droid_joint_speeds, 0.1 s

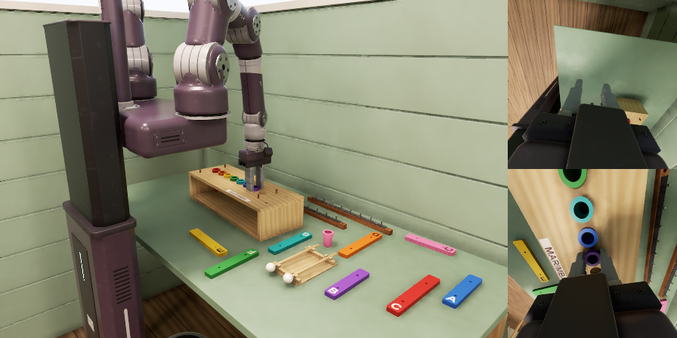R joints -26 21 74 73 0 11 -60, 330 -55 878, 0 0 -100, 100 -6 0, 29. L joints 72 16 30 123 -1 11 14, 141 445 1015, 0 0 -100, 100 -6 0, 37. Torso joints 838. Base. Camera -427 -946 1298, 62 73 -30, 76 -65 0

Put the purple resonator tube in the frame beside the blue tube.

[0.00, 0.00, -0.01, 0.00, -0.03, 0.02, 0.02, 1.00, 0.00, 0.00, 0.00, 0.00, 0.00, 0.00, 0.00, 0.60, 0.000, 0.000, 0.000, 0.00]
